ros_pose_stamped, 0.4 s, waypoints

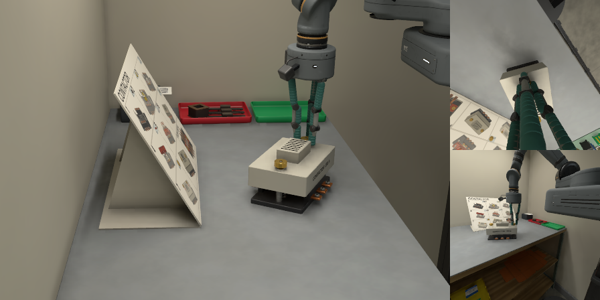R 422 137 951, 0 0 -100, -100 6 0, 24. Base. Camera 722 1446 1427, -9 -93 -36, -100 9 1
pose: {position: {x: 0.4219, y: 0.1366, z: 0.9507}, orientation: {x: -0.687, y: 0.726, z: 0.001, w: 0.000}}
gripper: {position: 0.0235}
base: {forward: 0.0000, left: 0.0000, turn_left: 0.000}

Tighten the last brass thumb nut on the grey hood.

pose: {position: {x: 0.4226, y: 0.1377, z: 0.9527}, orientation: {x: -0.656, y: 0.755, z: -0.001, w: 0.000}}
gripper: {position: 0.0355}
